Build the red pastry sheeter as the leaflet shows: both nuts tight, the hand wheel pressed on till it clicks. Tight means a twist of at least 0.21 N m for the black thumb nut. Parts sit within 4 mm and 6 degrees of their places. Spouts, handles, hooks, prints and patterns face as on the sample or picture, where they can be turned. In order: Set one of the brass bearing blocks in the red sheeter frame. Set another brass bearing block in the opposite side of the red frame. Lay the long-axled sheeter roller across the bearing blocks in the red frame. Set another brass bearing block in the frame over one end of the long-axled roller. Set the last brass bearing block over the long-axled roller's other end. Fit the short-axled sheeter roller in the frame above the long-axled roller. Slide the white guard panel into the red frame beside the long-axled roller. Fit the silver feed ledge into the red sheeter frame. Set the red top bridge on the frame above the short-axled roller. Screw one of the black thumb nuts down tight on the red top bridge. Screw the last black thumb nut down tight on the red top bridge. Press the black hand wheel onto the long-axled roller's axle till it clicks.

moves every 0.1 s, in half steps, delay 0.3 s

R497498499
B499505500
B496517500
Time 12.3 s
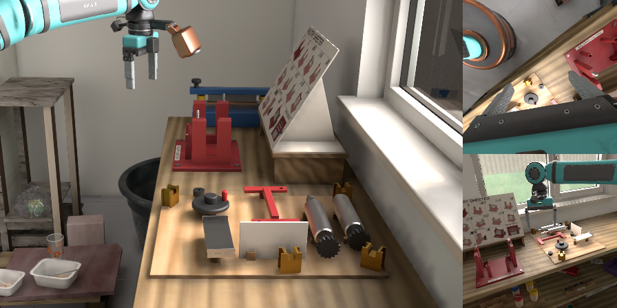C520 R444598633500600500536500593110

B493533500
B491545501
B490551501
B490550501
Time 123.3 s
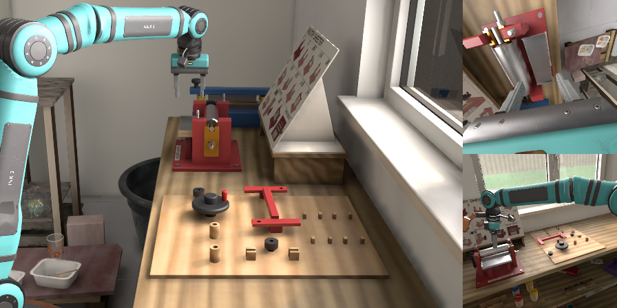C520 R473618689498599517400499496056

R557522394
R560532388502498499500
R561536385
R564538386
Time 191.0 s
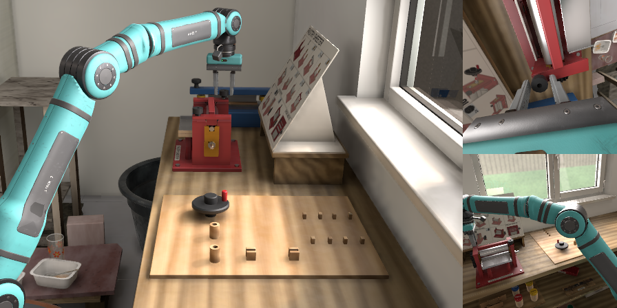C520 R498626718500600500401500484039

R497496499500362500500
R497496499500362500500
R497496499498360501500
R497496499498360501500
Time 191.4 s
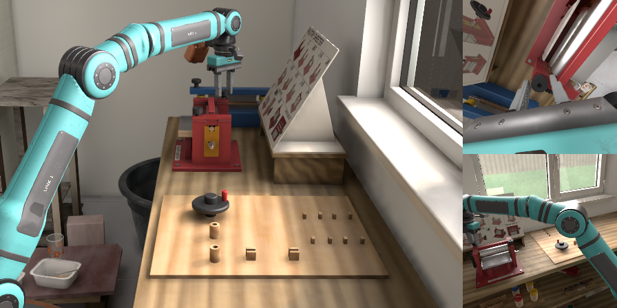C520 R498626718501600500445500417039

R497498499498360501500
R499498498500368500500
R498498497500406500500
hold
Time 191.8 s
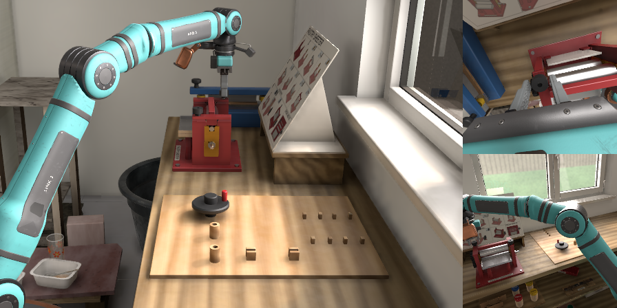C520 R498626718500600500523500403039

R497496499499484498500
R497496499
hold
R497496499500500500500
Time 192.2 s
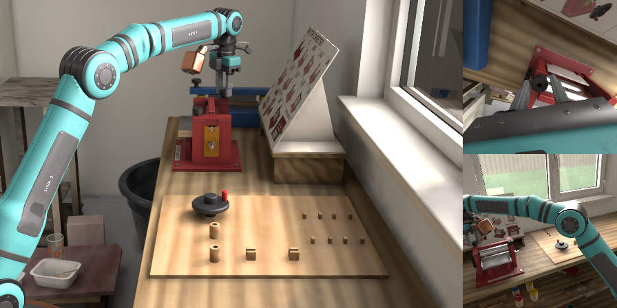C520 R498626718500600500561500420039

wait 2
R496498498500546500461
R496498498500592500500
R496498498500628500500
R497498499500638500500
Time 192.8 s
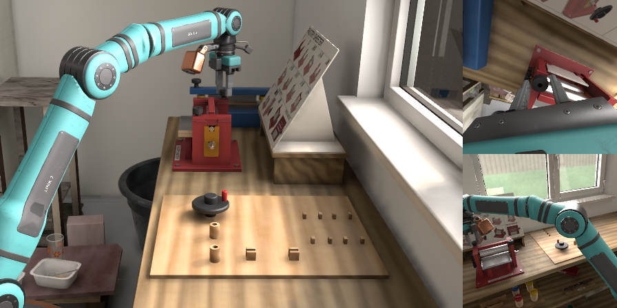C520 R498626718500600500560500420039

R497498499500640500500
R496498498500640500500
R496498498500640500500
R496498498500640500500
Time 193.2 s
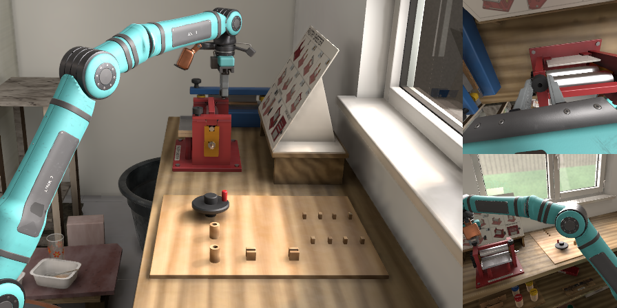C520 R498626718500600500494500400030

R496498498500642500500
R496498498500642500500
R496498498500640500500
R496498498500640500500
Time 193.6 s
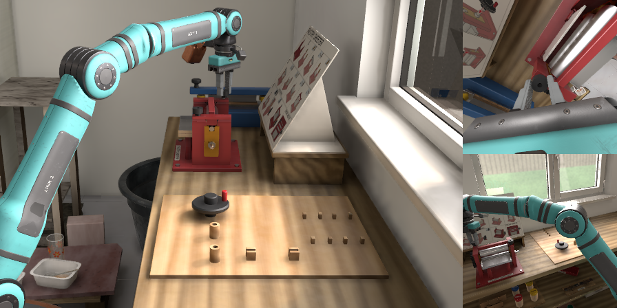C520 R498626718500600500416500446030

R496498498500640500500
R496498498500640500500
R496498498500640500500
R496498498500640500500
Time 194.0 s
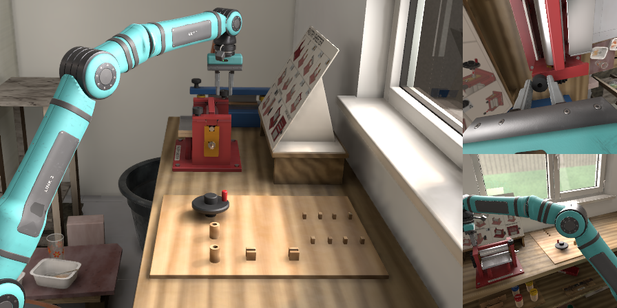C520 R498626718500600500403500525030

R496498498500642500500
R496498498500642500500
R496498498500640500500
R496498498500640500500
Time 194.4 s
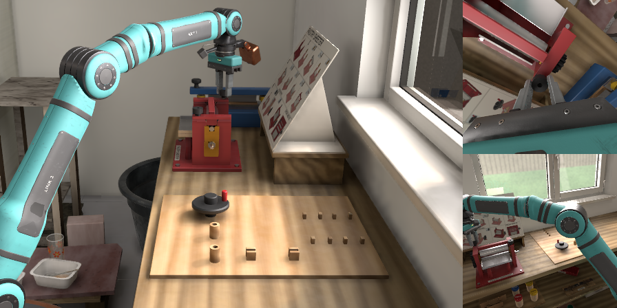C520 R498626718500600500453500588030

R496498498500640500500
R496498498500640500500
R496498498500640500500
R496498498500640500500
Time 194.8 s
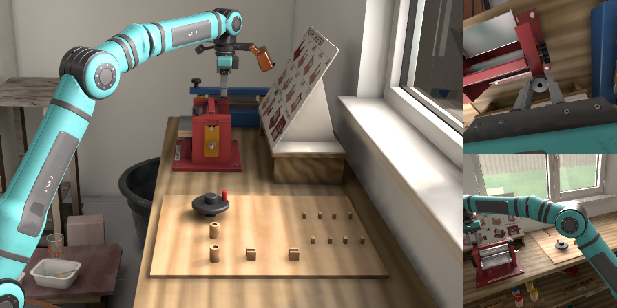C520 R498627718500600500523500597030

R496498498500640500500
R496498498500642500500
R497498499500642500500
R497498499500634500500
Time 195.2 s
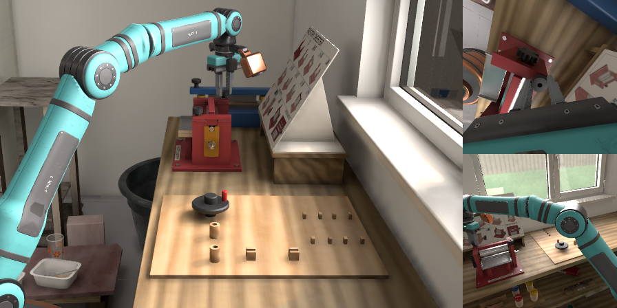C520 R498627718500600500587500549030

R497498499500594500500
R497498499500550500500
hold
hold
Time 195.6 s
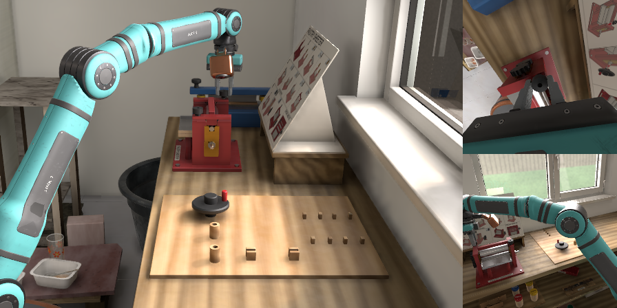C520 R498627718500600500596500471030

hold
hold
R496498498500454500510
R496498498500408500509
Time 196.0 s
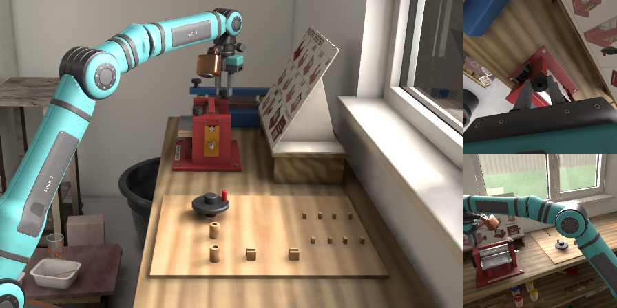C520 R498627718500600500591500458030

R497496499500374500500
R497494499500364500500
R497496499502362499500
R496498498502360499500
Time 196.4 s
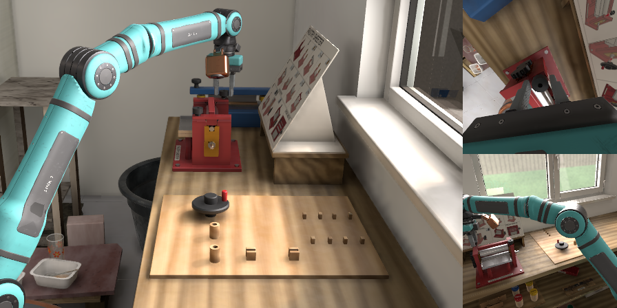C520 R498627718499600500600500498039

R498496497502360499500
R499496498501360497500
R499496498501360497500
R497498499499360498500
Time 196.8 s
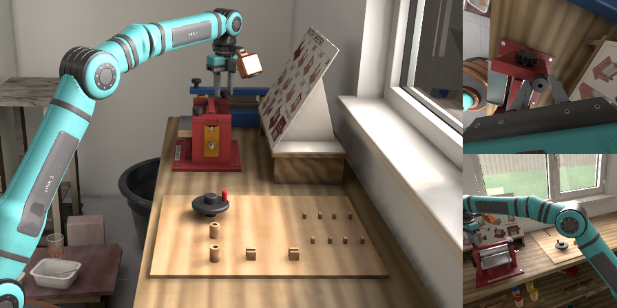C520 R498627718499600500562500578039

R497496499500360500500
R497496499500360500500
R497496499502360499500
R496496498502360499500
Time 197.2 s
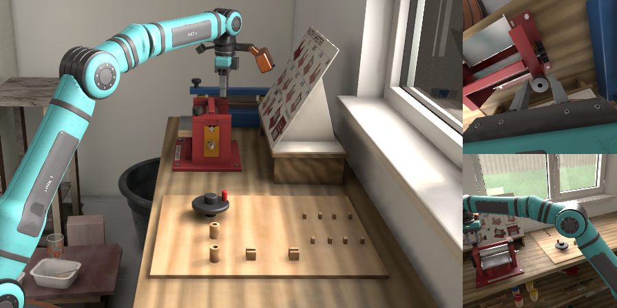C520 R498627718500600499484501599039

R496496498500362500500
R499498498500362500500
R499498498500360500500
R497498499500360500500
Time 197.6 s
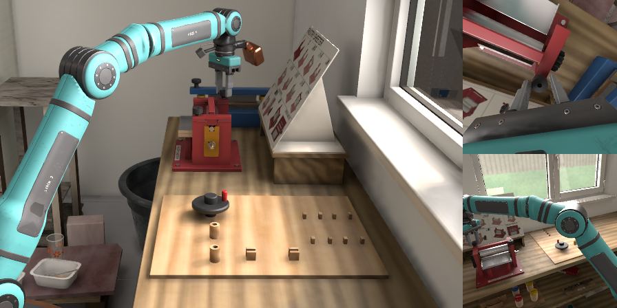C520 R498627718500600500417500556039

R497496499500360500500
R497496499500360500500
R499496498501360502500
R498496497500360500500
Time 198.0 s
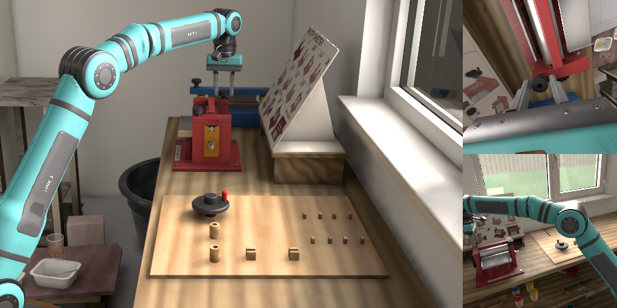C520 R498627718501600500401500487039

R497496499500362500500
R497496499500362500500
R497496499498360501500
R499498498498360501500
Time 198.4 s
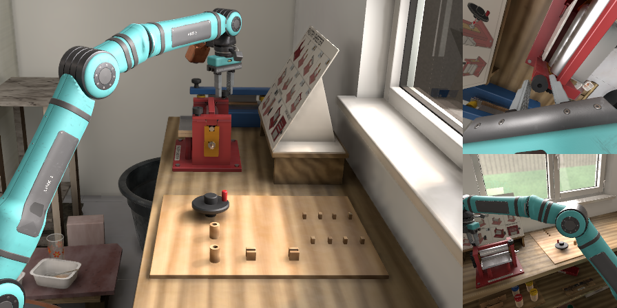C520 R498627718500600500442501419039

R497498499499360498500
R497498499499368498500
R496496498499406498500
hold
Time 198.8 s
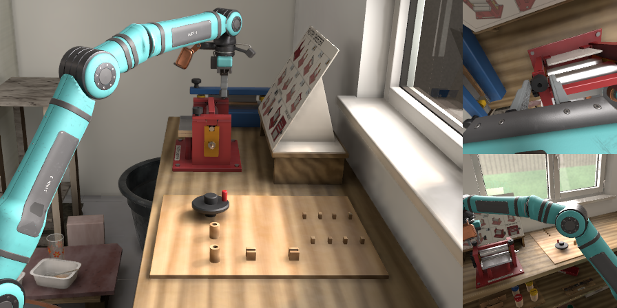C520 R499627718500600500520500402039

R497496499500484500500
hold
hold
hold
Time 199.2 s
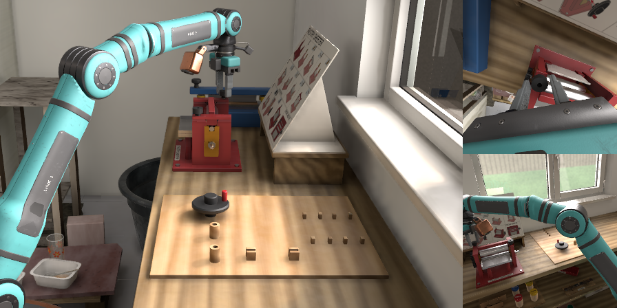C520 R498627718500600500558500419039

R497498499500546500461
R497498499500592500500
R497498499500626500500
R497498499500636500500
R497498499500640500500
